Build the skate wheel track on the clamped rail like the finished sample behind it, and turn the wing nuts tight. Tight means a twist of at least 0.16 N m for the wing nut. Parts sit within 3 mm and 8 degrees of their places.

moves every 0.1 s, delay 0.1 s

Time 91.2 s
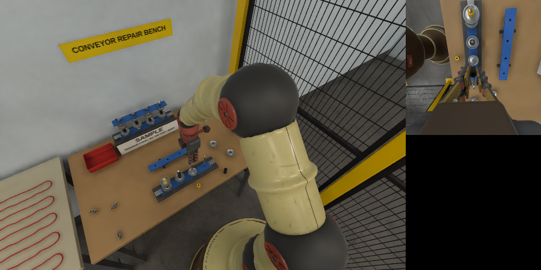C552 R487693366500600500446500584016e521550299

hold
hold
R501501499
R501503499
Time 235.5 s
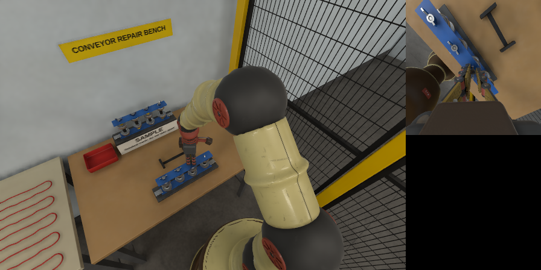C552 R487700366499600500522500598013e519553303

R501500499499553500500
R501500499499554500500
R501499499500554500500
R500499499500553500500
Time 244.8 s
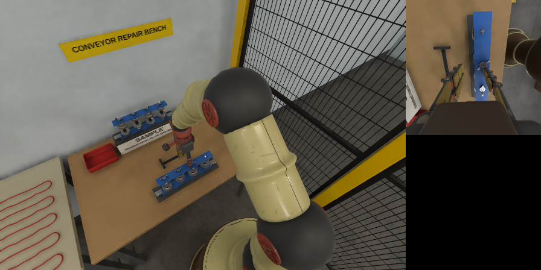C552 R484701364500600500555500416050e519553302

R526498522
R500500518
R476500498
R468499480
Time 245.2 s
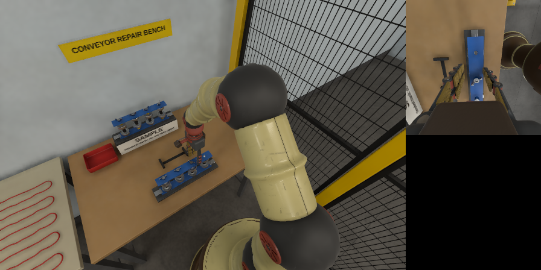C552 R489701372499600500555500416050e518555306

R485497480
R510497488
R517498497
hold
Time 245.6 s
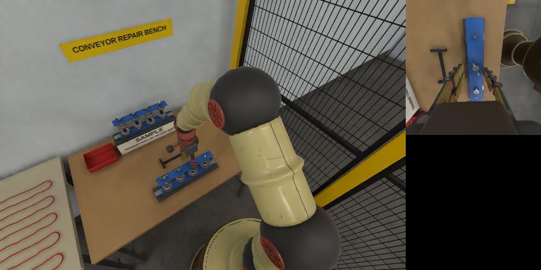C552 R486701366500600500555500416050e519553304

hold
R500498500
hold
hold
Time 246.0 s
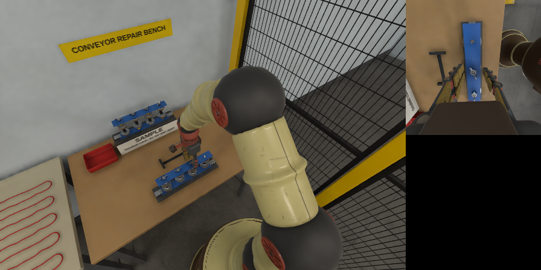C552 R487701366500600500555500416050e519553303

hold
hold
hold
hold
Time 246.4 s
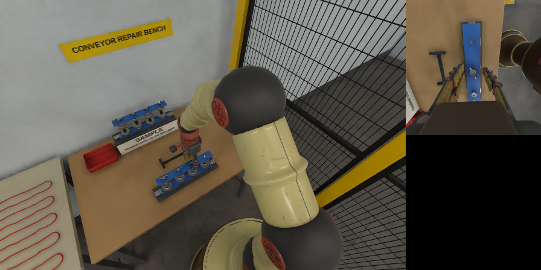C552 R487701366500600500555500416050e519553303

R502499499500500500460
R502499499500500500460
R501499499500500500460
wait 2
R502498499500500501460
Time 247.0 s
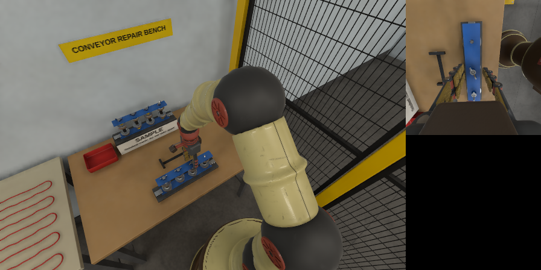C552 R487701366500600500555500416045e519553304

R502498499500500501466
R502498499500502500500
R501499500500514500500
R502499498500527500500
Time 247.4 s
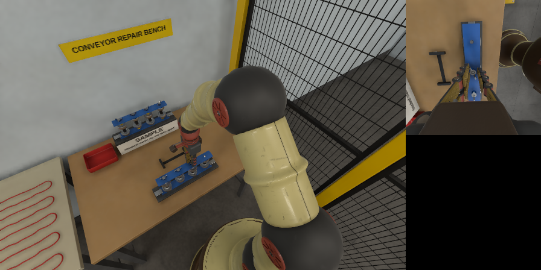C552 R487701366500600500552500415016e519553303

R502499498500534500500
R502499498500533499500
R501499498500522499500
R501499498
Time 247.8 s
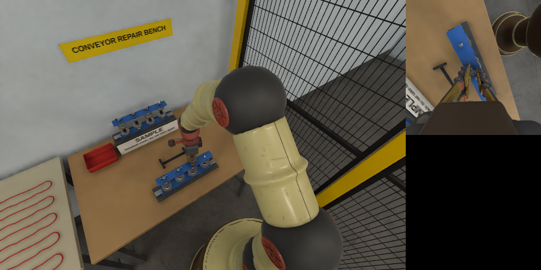C552 R487701366500600500511500401017e519553303

hold
hold
R502499498500502501527
hold
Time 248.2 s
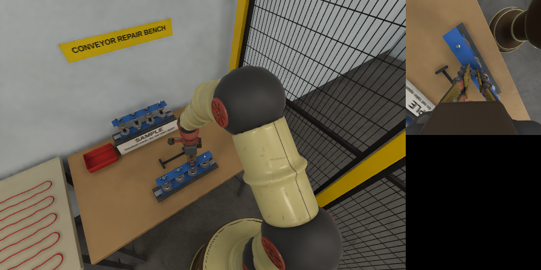C552 R487701366500600500508500400017e519553303

hold
hold
hold
hold
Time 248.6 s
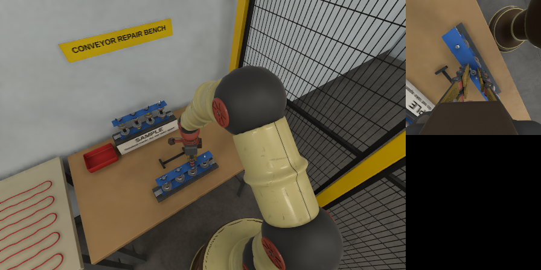C552 R487701365500600500507500400025e519553303

hold
hold
hold
R501498499
R501498499500492500500
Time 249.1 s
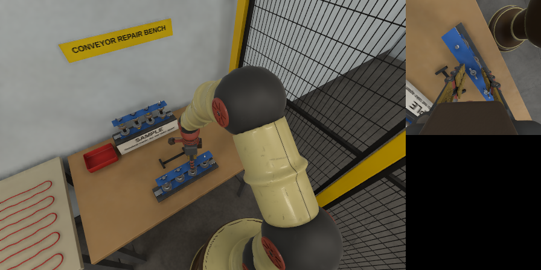C552 R487701366500600500506500400044e519553303

R501498499500477500500
R502490500500472500500
R503478500500479500500
R513475504500485500500
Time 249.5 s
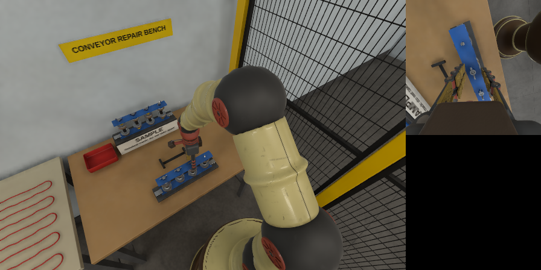C552 R488699366500600500535500406044e521551301

R530484511500485500500
R542493518500483500500
R546497521500482500500
R547499521500483500500
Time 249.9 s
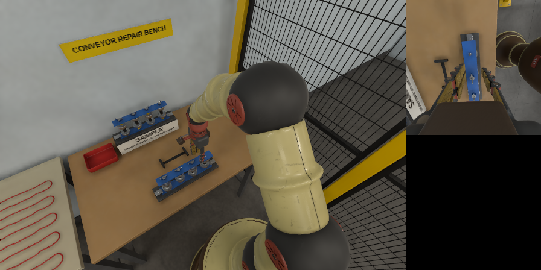C552 R500693372500600500557500418044e527550302

R547499520500483500500
R546499520501482499500
R546500520501482499500
R546504519500482499500
